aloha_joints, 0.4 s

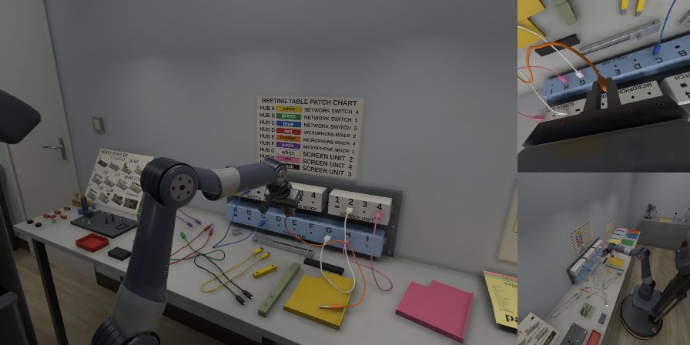R joints 16 27 66 10 52 -18, 643 -139 197, 58 -2 -82, 4 100 0, 12. Torso joints 337. Base. Camera -263 -494 640, 85 44 -29, 46 -89 -1
[0.286, 0.472, 1.158, 0.178, 0.916, -0.316, 0.11, 0.337, 0.000, 0.000, 0.000]

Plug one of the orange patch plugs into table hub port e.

[0.207, 0.616, 1.201, 0.156, 0.775, -0.286, 0.00, 0.337, 0.000, 0.000, 0.000]
